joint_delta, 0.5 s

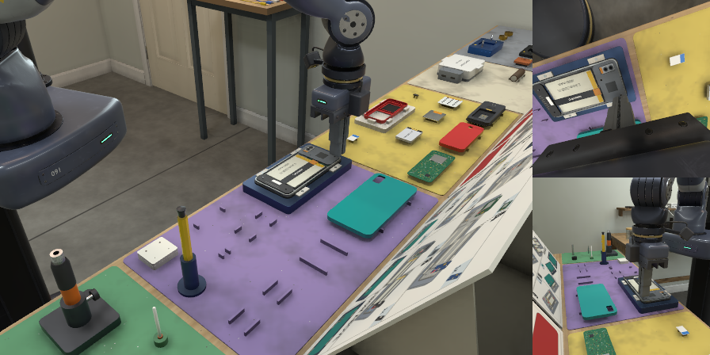R joints -26 59 68 -1 53 45, 556 241 47, 1 -1 -100, 32 95 0, 2. Torso joints 545. Base. Camera 713 -456 449, -33 77 -55, 92 38 -1

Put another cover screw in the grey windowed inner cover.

R500505500500495500504 B500500500
